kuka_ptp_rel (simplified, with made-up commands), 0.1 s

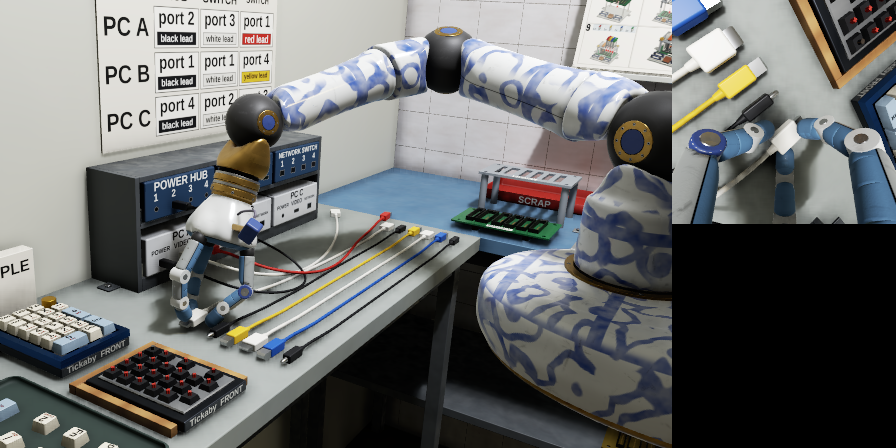R joints 24 78 75 98 -70 51 37, 512 287 19, 0 41 -91, 87 45 20, 24, tips 0 -19 146, 19 11 146, -16 10 147. Torso joints 510. Base. Camera -35 862 383, 50 -82 -29, -84 -54 6

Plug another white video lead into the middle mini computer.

PTP_REL {A1 2.66, A2 2.78, A3 0.99, A4 0.86, A5 0.54, A6 -2.30, A7 -3.13}
GRIP(19.7)
